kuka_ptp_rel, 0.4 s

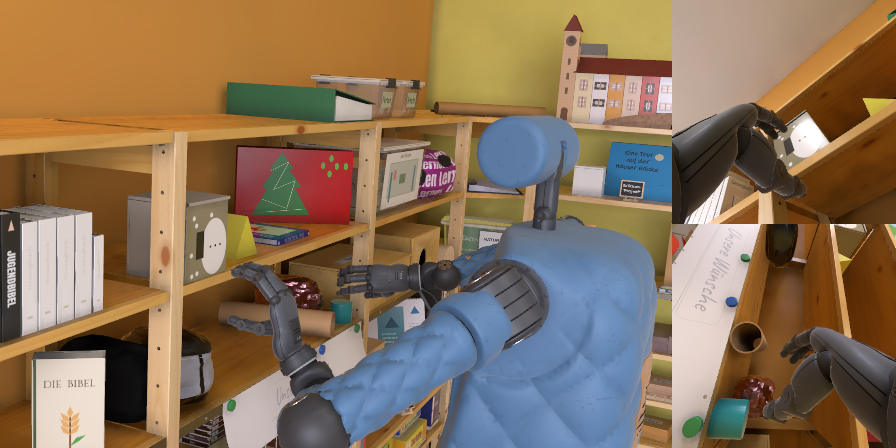R joints 71 89 -94 122 -40 -22 61, 508 -395 102, 86 -30 -41, 44 85 30, 74, tips 16 1 123, 28 91 125, 6 92 124, -17 92 121. L joints 51 55 -86 124 -86 -86 110, 467 211 227, 98 0 20, 20 0 -98, 78, tips 17 1 124, 28 -94 125, 6 -94 124, -17 -93 121. Torso joints 735. Camera -234 1415 594, 40 -90 -17, -91 -41 6

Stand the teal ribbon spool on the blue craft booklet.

R: PTP_REL {A1 2.46, A2 -1.79, A3 -2.87, A4 -8.47, A5 20.32, A6 9.69, A7 -28.36}
R: GRIP(73.7)
L: GRIP(77.9)
